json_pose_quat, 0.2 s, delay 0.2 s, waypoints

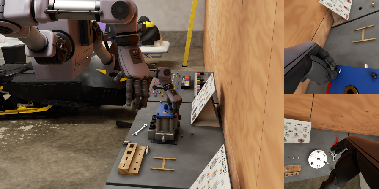R 378 -455 1452, -40 23 -89, 71 -54 -46, 96, tips 15 -12 123, 26 105 124, 5 106 125, -16 106 122, -40 102 103. L 439 503 991, 2 1 -100, -63 78 0, 2, tips 15 -40 123, 22 -65 127, 5 -49 123, -12 -43 56, -28 -40 51. Base. Camera 559 -1317 1753, -16 93 -33, 99 16 -2
{"right": {"position": [0.378, -0.455, 1.452], "rotation": [0.199, -0.867, -0.438, 0.128], "gripper": 0.096, "thumb": [0.015, -0.012, 0.123], "index": [0.026, 0.105, 0.124], "middle": [0.005, 0.106, 0.125], "ring": [-0.016, 0.106, 0.122], "little": [-0.040, 0.102, 0.103]}, "left": {"position": [0.439, 0.503, 0.991], "rotation": [0.010, -0.333, 0.943, 0.004], "gripper": 0.002, "thumb": [0.015, -0.040, 0.123], "index": [0.022, -0.065, 0.127], "middle": [0.005, -0.049, 0.123], "ring": [-0.012, -0.043, 0.056], "little": [-0.028, -0.040, 0.051]}, "base": [0.000, 0.000, 0.000]}

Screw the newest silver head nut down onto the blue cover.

{"right": {"position": [0.377, -0.456, 1.452], "rotation": [0.203, -0.867, -0.437, 0.129]}, "left": {"position": [0.432, 0.499, 0.989], "rotation": [0.002, -0.108, 0.994, 0.000], "gripper": 0.000, "thumb": [0.017, -0.052, 0.119], "index": [0.020, -0.050, 0.122], "middle": [0.005, -0.047, 0.122], "ring": [-0.012, -0.042, 0.056], "little": [-0.027, -0.040, 0.051]}, "base": [0.000, 0.000, 0.001]}
